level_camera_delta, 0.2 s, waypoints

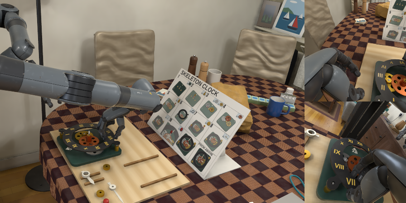R -88 671 1024, -4 100 -4, -98 -4 -17, 25, tips 17 27 123, 26 69 124, 6 68 125, -14 43 57. L -321 583 1088, 45 84 -29, -40 -11 -91, 13, tips 16 -26 123, 25 -67 125, 6 -43 74, -13 -40 67. Base. Camera 736, 5 44 90, 99 -11 0

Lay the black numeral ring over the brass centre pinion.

R500502500500500500486t504532488i499483495m500482492r500500500 L500500499499500499501t500500500i499500500m500500500r500500500 B500500500
